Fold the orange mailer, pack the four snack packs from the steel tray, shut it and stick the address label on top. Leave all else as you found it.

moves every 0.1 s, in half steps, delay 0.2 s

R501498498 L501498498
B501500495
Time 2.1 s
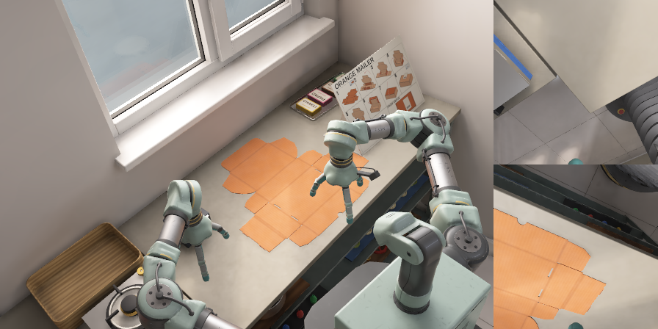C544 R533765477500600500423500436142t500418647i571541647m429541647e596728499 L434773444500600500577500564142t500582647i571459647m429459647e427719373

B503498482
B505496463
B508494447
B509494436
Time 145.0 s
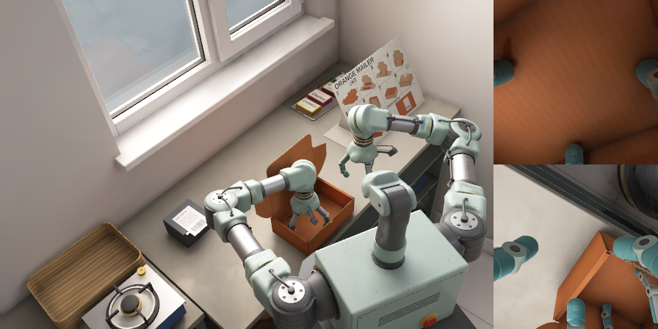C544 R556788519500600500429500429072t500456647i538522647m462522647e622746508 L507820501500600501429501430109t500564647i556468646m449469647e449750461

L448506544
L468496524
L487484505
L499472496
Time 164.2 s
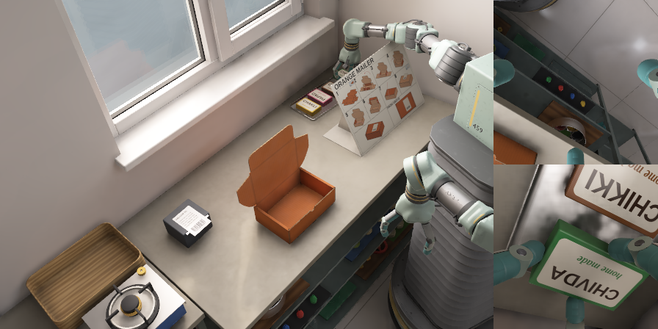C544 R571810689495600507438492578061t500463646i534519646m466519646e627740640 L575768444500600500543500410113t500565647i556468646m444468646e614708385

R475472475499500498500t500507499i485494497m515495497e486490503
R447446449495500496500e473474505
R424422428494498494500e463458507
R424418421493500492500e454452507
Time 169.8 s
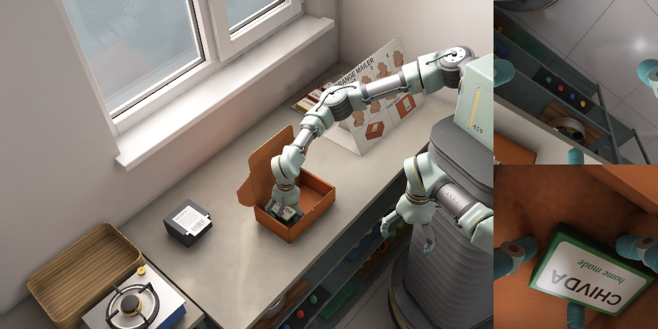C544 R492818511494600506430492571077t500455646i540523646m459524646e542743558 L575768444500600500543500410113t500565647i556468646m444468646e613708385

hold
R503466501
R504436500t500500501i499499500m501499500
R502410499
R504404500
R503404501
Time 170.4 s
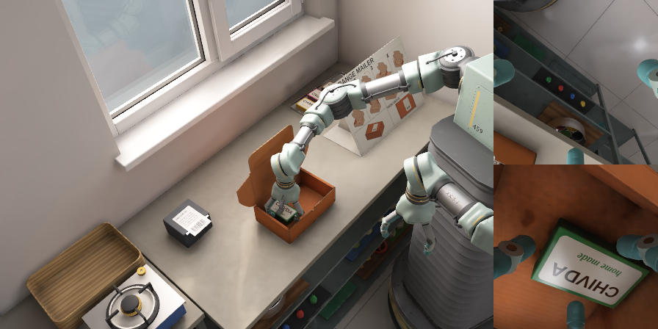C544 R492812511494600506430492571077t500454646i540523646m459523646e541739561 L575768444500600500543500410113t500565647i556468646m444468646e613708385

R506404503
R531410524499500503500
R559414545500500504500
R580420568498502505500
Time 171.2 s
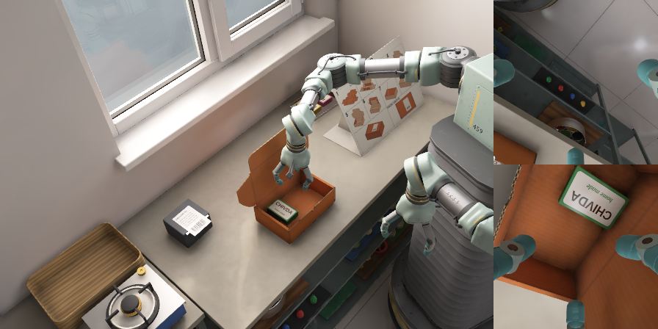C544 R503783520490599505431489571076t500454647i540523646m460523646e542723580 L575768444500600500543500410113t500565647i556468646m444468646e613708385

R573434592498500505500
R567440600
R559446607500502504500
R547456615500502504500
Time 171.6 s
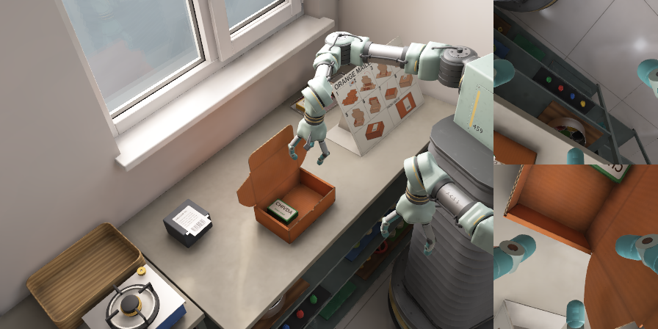C544 R517771536486599504431487571076t500454647i540523646m460523646e551716599 L575768444500600500543500410113t500565647i556468646m444468646e613708385

R540466622498502505500
R526482627
R517494630498500501500
R505510630
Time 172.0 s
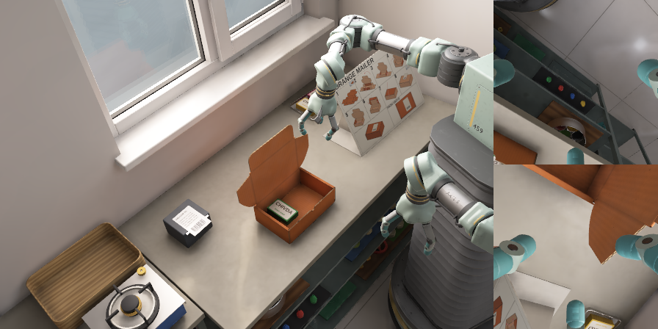C544 R525764555483598503432486572076t500454647i540523646m460523646e565713617 L575768444500600500543500410113t500565647i556468646m444468646e613708385

R498522629500502500500
R493532625499502498500
R492540623
R491546621501500497500
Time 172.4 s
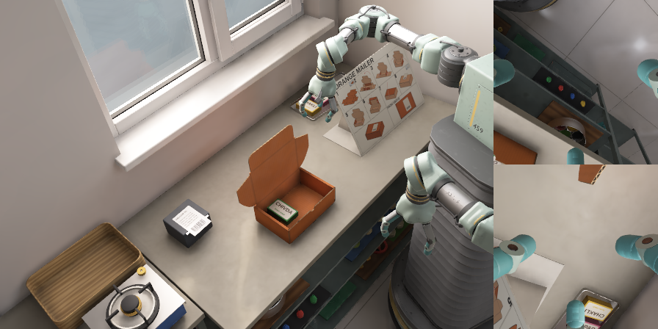C544 R527765578482598502432486572076t500454647i540523646m460523646e583714630 L575768444500600500543500410113t500565647i556468646m444468646e614708385

R493550620501500497500
R496552618500502496500
R503556617501502493500
R507556617e525506512
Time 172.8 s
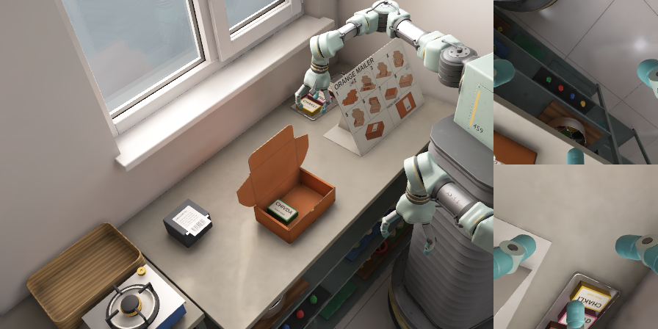C544 R525773600484599502433488573076t500454647i540523646m460523646e594714636 L575768444500600500543500410113t500565647i556468646m444468646e614708385

R516556617501500493500e518508508
R523554617501500493500e518508508
R531552615502500492500e513504507
R538550614502500492500e512502505
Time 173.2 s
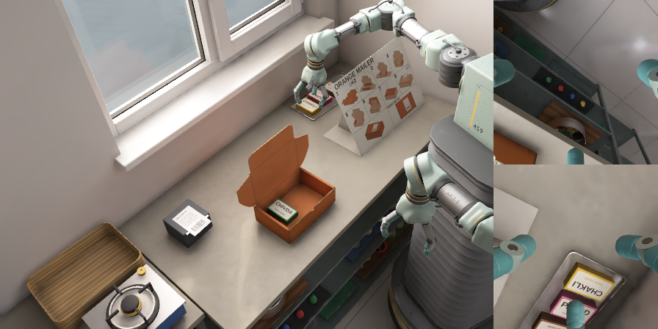C544 R525783621489599502433491574076t500454647i540523646m460523646e600714638 L575768444500600500543500410113t500565647i556468646m444468646e614708385

R545548612502502492500e512504505
R553544610502502492500e514506504 Le496504502
R561542608502502492500e511510503
R567536605501500490500
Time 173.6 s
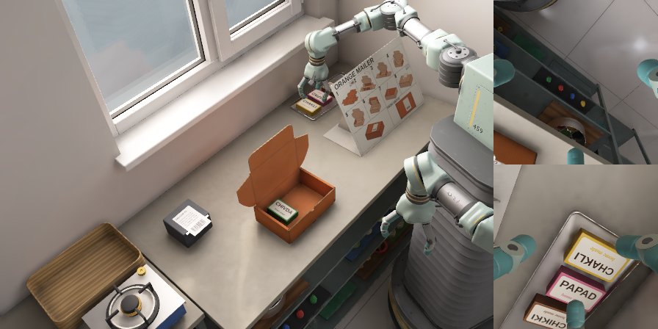C544 R531793641494600502433494574076t500454647i540523646m460523646e603715639 L575768444500600500543500410113t500565647i556468646m444468646e614708385

R573534604501500490500
R578530601501500490500
R577526595502500492500
R556514565
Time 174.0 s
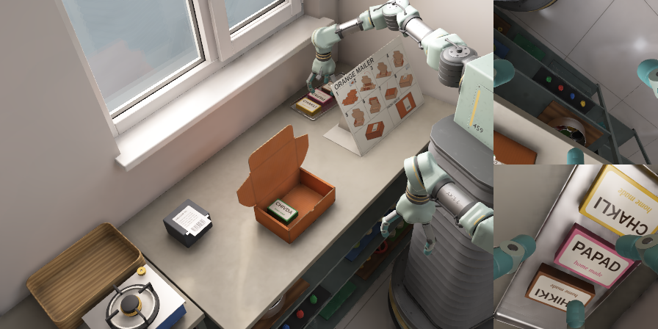C544 R542801660500600503433498574076t500454647i540523646m460523646e606716640 L575768444500600500543500410113t500565647i556468646m444468646e614709385

R529504532
hold
hold
hold
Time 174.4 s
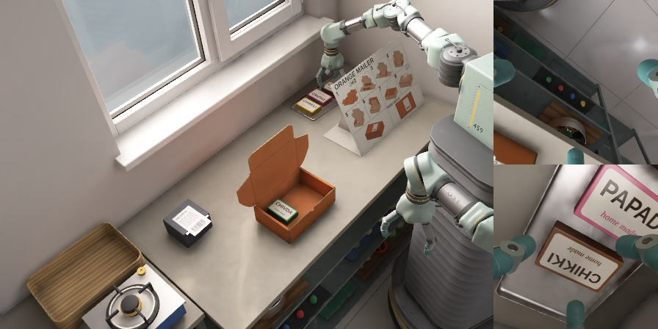C544 R553804673504600503433500574076t500454647i540523646m460523646e607716640 L575768444500600500543500410113t500565647i556468646m444468646e614709385

hold
hold
hold
R503496496
hold
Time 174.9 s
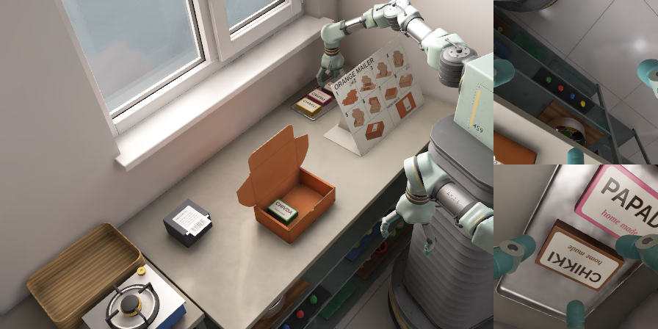C544 R553804673504600504433500574076t500454647i540523646m460523646e607716640 L575768444500600500543500410113t500565647i556468646m444468646e614709385

hold
hold
R517522514
R529546528
R529562528e473526492
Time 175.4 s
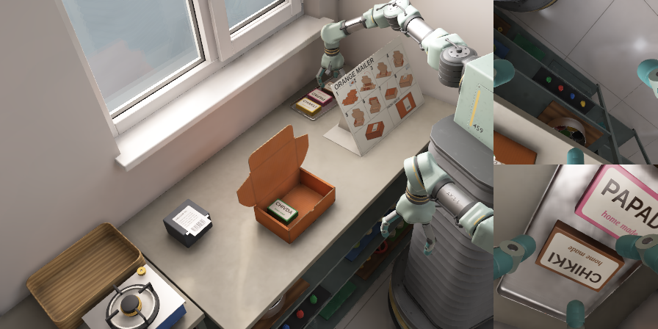C544 R553804673504600504433500574076t500454647i540523646m460523646e608716640 L575768444500600500543500410113t500565647i556468646m444468646e614709385

R515556515e467526491
R505538504
R502520499
R504506498
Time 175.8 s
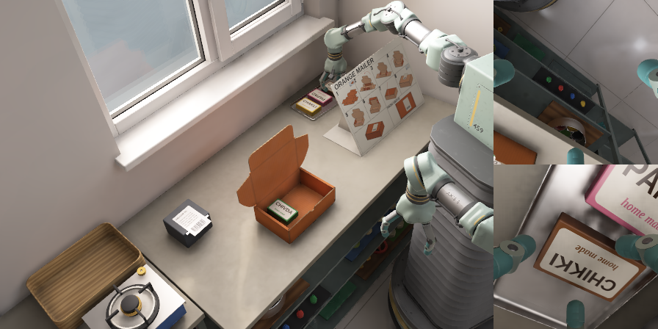C544 R556814677504600503433500574076t500454647i540523646m460523646e604719640 L575768444500600500543500410113t500565647i556468646m444468646e614709385

R504500498
Ri501500501
Rt500504500i497498501m504498501
Rt500511499i491495500m510494500
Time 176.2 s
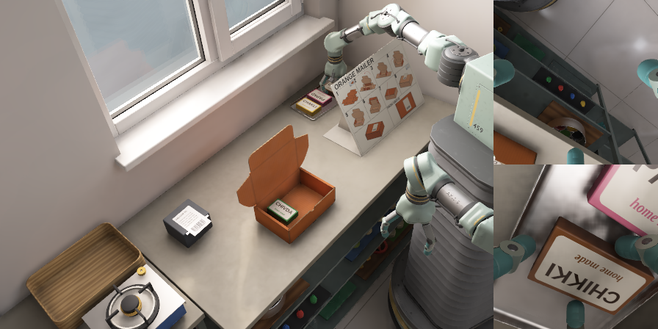C544 R556817677504600504433500574076t500454647i539523646m460523646e602721639 L575768444500600500543500410113t500565647i556468646m444468646e614709385

Rt500504499i495497499m505498499
Rt500506499i491495498m508495498
Rt500509498i486492496m513493496
hold
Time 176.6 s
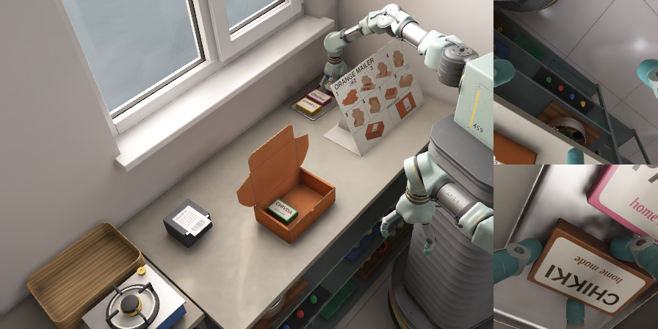C544 R556817677504600504433500574066t500460647i536521647m465520647e602721639 L575768444500600500543500410113t500565647i556468646m444468646e614709385

Ri487494497
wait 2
R503484496
R503472496
R504458498
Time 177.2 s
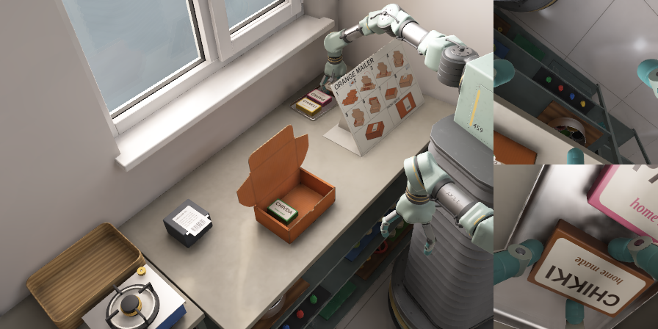C544 R556817677504600504433500574062t500461646i535519646m465519646e602721639 L575768444500600500543500410113t500565647i556468646m444468646e614709385

R504454500
R504464498
hold
hold
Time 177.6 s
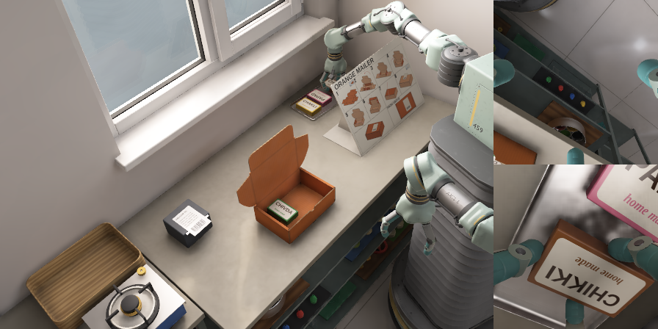C544 R556812677504600504433500574062t500461646i534519646m465519646e606719640 L575768444500600500543500410113t500565647i556468646m444468646e614709385

hold
R466472484497500499500i487495497m513495497
R429448471496500500500
R401430452494500501500
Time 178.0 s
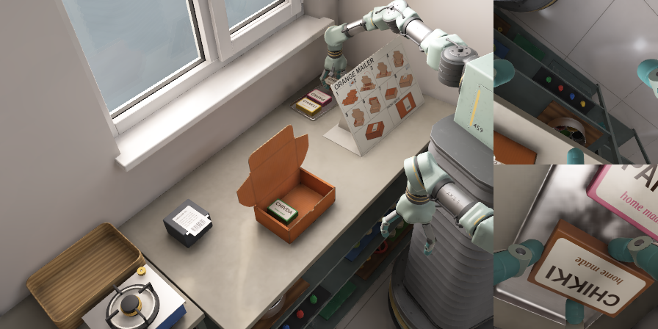C544 R556810677504600504433500574062t500461646i534519646m465519646e606718640 L575768444500600500543500410113t500565647i556468646m444468646e614709385

R402428442494500501500
R409430429494500501500
R419430419494500501500
R431434408494500501500
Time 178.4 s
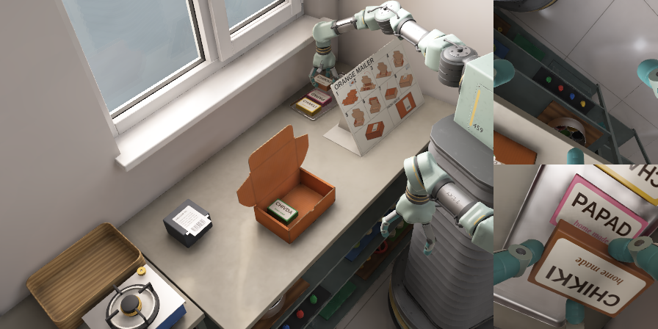C544 R542801670504600500433502574062t500462646i534519646m465519646e598717638 L575768444500600500543500410113t500565647i556468646m444468646e614709385

R441436398494500501500
R455440390
R469446380496498500500
R482452375496498500500
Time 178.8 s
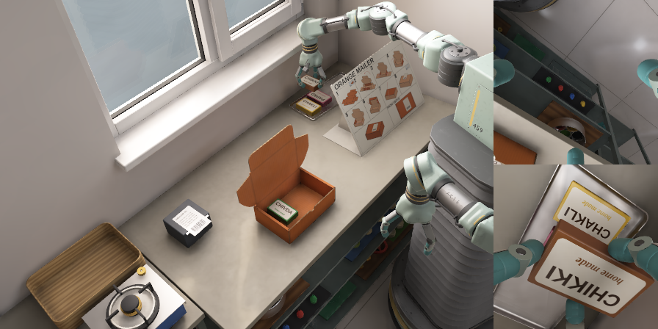C544 R528790655503600497433505574062t500462646i534519646m465519646e593716635 L575768444500600500543500410113t500565647i556468646m444468646e614709385

R491458372494500501500
R501464369496500500500i486495497m513496497
R509468367496500500500e492502498
R516474368e488504495
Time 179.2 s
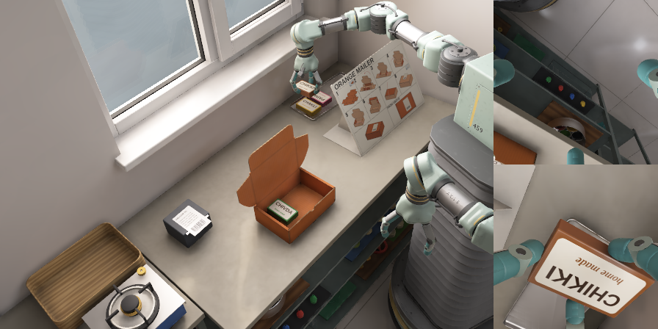C544 R523781634503600494432506573062t500462646i534519646m465519646e592715635 L575768444500600500543500410113t500565647i556468646m444468646e614709385

R521476368496500500500
R525480367
R530484367
R535488369497500499500
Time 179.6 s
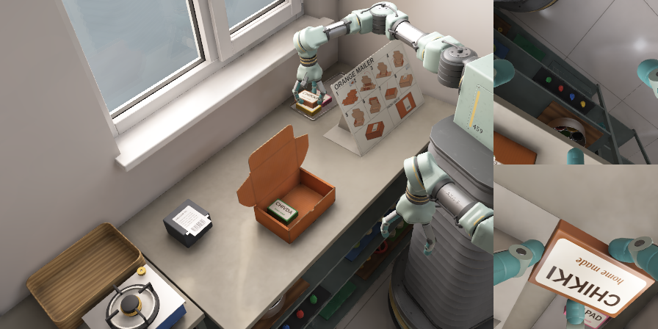C544 R525777611503600493432507573062t500462646i534520646m466520646e592715635 L575768444500600500543500410113t500565647i556468646m444468646e614709385

R535490369
R537494368
R538496370e443496467
R538500370500498500500e435492460 Le499500503
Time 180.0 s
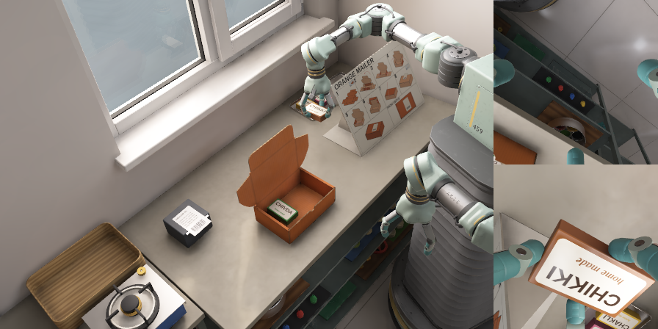C544 R530775588503600491432508573062t500462646i534520646m466520646e587715633 L575768444500600500543500410113t500565647i556468646m444468646e614709385

R538500370e427490451 Le500500500
R535506369e419496440
R533508370e415498428
R528512368502500499500e408498416
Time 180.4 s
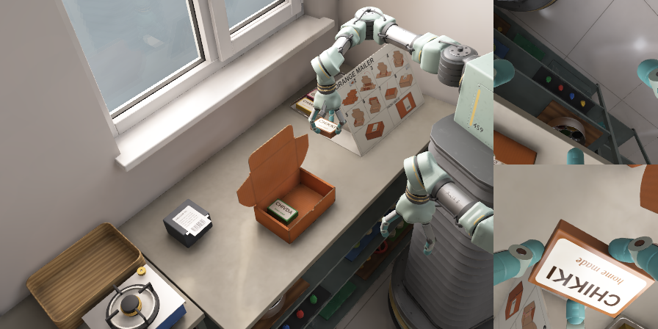C544 R536776565503600492431508572062t500462646i534520646m466520646e576714626 L575768444500600500543500410113t500565647i556468646m444468646e614708385

R519516369503500501500e404498400
R506522369504498500500i486496496m514496497e403500382
R486528375507498501500
R454534395507498501500
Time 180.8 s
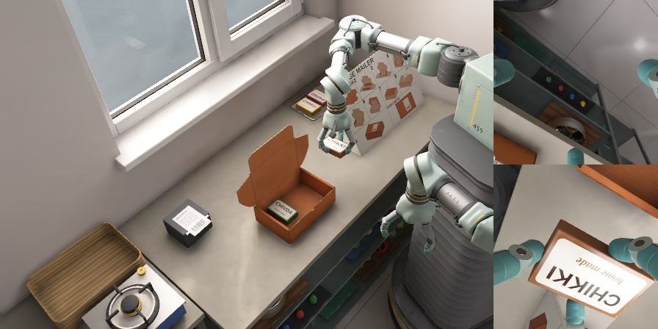C544 R541778542503600493431507572062t500462646i534520646m466520646e561714613 L575768444500600500543500410113t500565647i556468646m444468646e613708385

R423538422509498500500
R395536459509498500500
R382532489509498500500
R375526514507500501500
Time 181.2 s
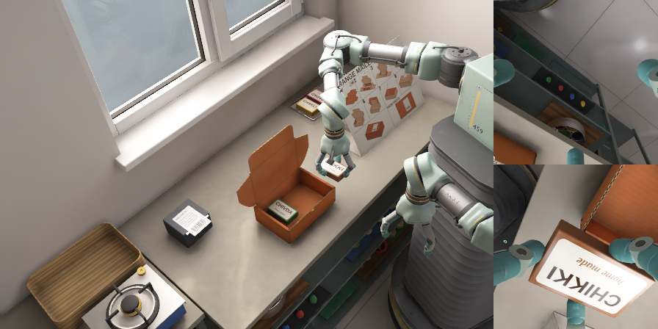C544 R534784522504600498431504572062t500462646i534520646m466520646e547715592 L575768444500600500543500410113t500565647i556468646m444468646e613708385

R380528527505500502500
R416556526
R459590516
R492618507501498502500i485495497
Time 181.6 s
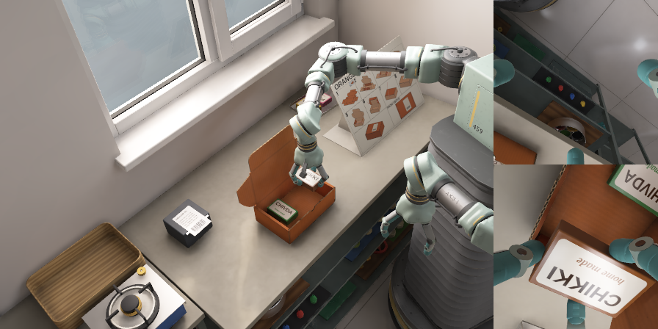C544 R513790522505600503430501572062t500463646i534520646m466520646e543718582 L575768444500600500543500410113t500565647i556468646m444468646e613708385

R502622504
R505596502
R503562501t500504499i489497498m511496498
R502528499t500501500i496499500m504499500
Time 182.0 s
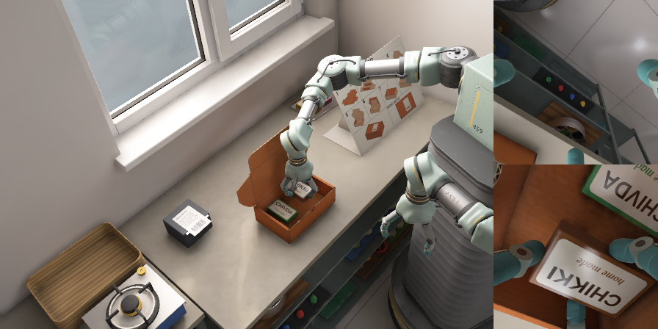C544 R508809524505600504430501571062t500463646i534520646m466520646e543729578 L575768444500600500543500410113t500565647i556468646m444468646e613708385

Rt500499500i501500500m499500500
R502500499t500498500i502501500m498501500
Rt500497500i503502500m498502500
R503498501t500496500i503502500m497502500
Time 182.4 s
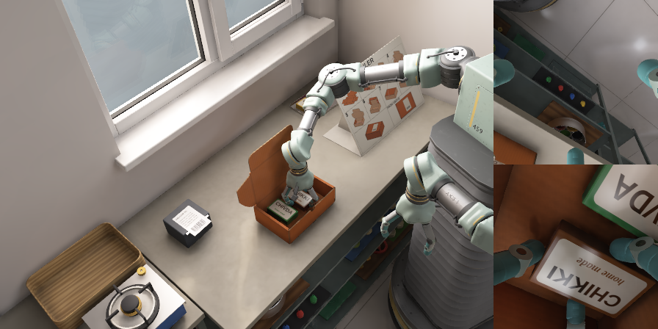C544 R508817524504600503430500571065t500461646i536521647m464521646e543734577 L575768444500600500543500410113t500565647i556468646m444468646e613708385

Rt500493500i505503500m496503500
Ri505503500m497502500
Ri505502500m498501500
Ri502501500
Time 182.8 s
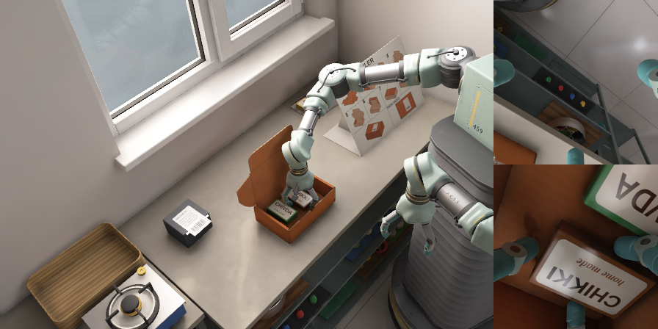C544 R508818524504600503430500571076t500455646i540524647m460523646e543734577 L575768444500600500543500410113t500565647i556468646m444468646e613708385

hold
R502480499
R502452499i499499500
R502424499t500502500i497498500m503498500
R504410500t500506500i492495499m508495499
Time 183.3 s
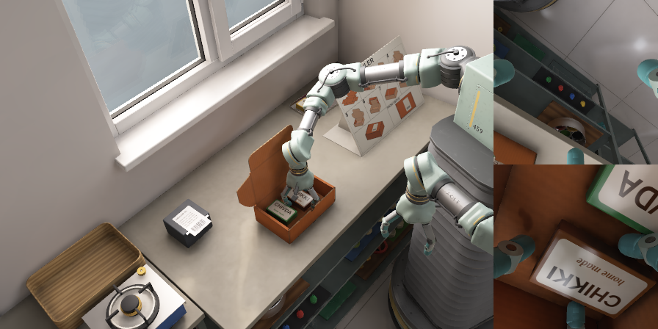C544 R508817524504600503430500571079t500453646i542524647m460524646e543734577 L575768444500600500543500410113t500565647i556468646m444468646e613708385

R504404500t500500501i499499500m500499500
R504402500m498501500
R524420507504500498500t500497500
R563452523511502494500
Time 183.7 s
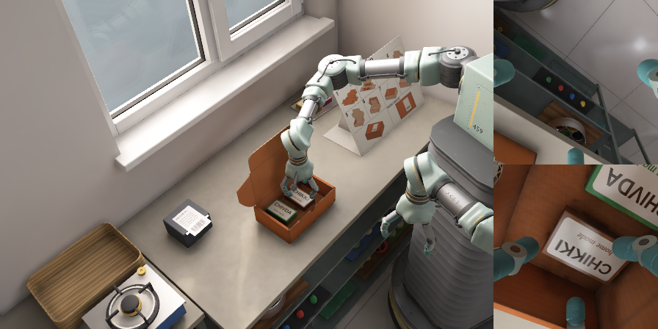C544 R508801524504600503430500571071t500456647i538522646m463521646e543724580 L575768444500600500543500410113t500565647i556468646m444468646e613708385

R599484539515502490500
R617498550518500488500
R615502560518500488500
R610502567520500487500
